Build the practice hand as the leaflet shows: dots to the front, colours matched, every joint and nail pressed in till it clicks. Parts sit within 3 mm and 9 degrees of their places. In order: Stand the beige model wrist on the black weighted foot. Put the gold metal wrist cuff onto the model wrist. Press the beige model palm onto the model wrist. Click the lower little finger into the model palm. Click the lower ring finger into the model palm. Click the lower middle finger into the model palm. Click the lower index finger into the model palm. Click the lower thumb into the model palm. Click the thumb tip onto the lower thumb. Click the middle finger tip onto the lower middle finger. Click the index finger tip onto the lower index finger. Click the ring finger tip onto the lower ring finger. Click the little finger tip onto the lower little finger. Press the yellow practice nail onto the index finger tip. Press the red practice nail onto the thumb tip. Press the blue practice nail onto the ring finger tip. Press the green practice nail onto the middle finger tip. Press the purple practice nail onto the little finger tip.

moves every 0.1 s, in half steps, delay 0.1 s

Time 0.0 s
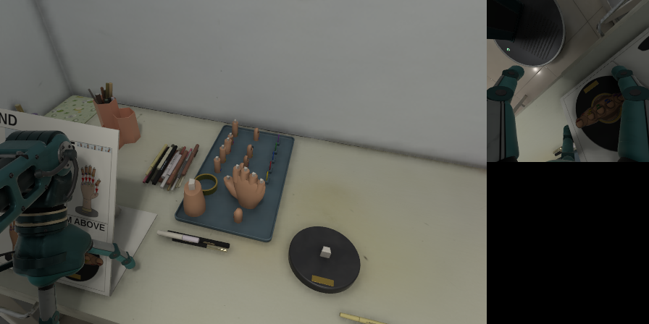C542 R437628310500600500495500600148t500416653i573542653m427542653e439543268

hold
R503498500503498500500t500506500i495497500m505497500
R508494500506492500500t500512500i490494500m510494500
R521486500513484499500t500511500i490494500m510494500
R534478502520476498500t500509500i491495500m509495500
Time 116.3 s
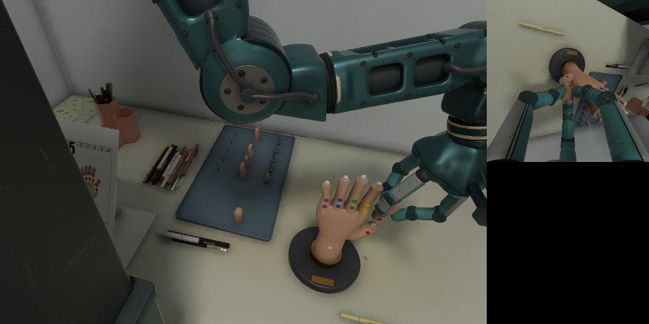C542 R563593328466594508421467552013t500487651i513508652m487508652e504538327

R500510500i470486479m530487479
R500510500i470486479m530487479
R500510500i470486479m530487479
R500510500i470486479m530487479
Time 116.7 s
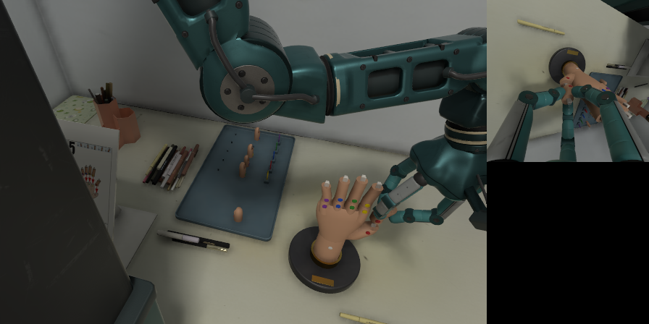C542 R563595328465593508421466551013t500487651i513508652m487508652e504538327

R500510500i470486479m530487479
R500508500i470486479m530487479
R500510500i470486479m530487479
R500510500i470486479m530487479
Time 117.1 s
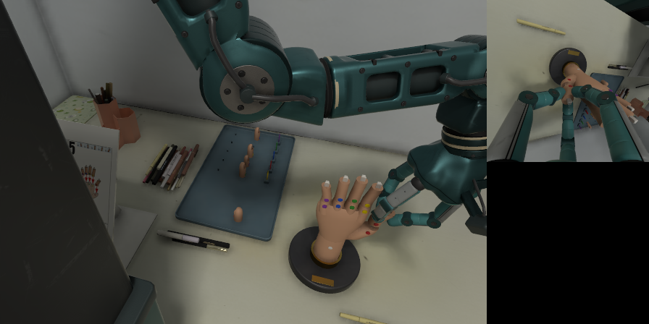C542 R563597328465593508421466552013t500487651i513508652m487508652e504538327

R500510500i470486479m530487479
R499510502i470486479m530487479
R499512502i470486479m530487479
R500512500i470486479m530487479
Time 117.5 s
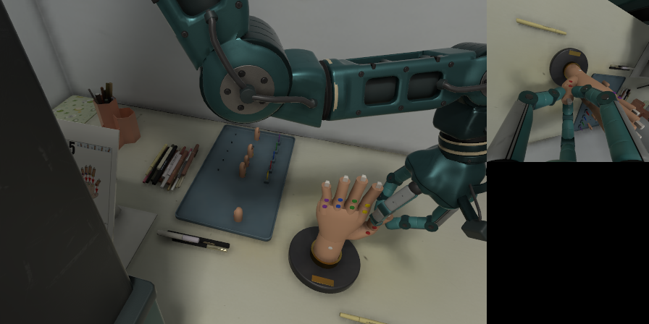C542 R563599328465593508421466552013t500487651i514508652m487507652e504538327

R498516499i470486479m530487479
R497520501i470486479m530487480
R497522501i470486479m530487480
R499522502
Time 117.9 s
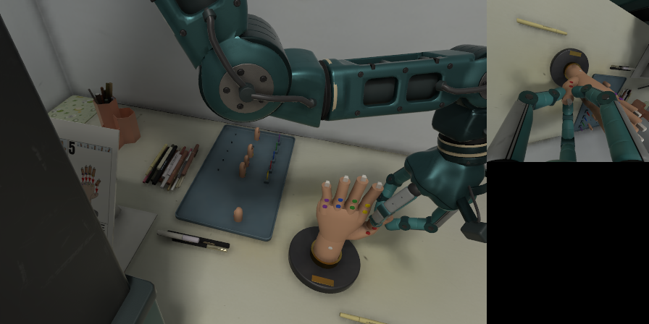C542 R563600328466594508421466552013t500487651i514508652m487507652e504537327

R502502501
hold
R502504501t500520488i472484480
hold
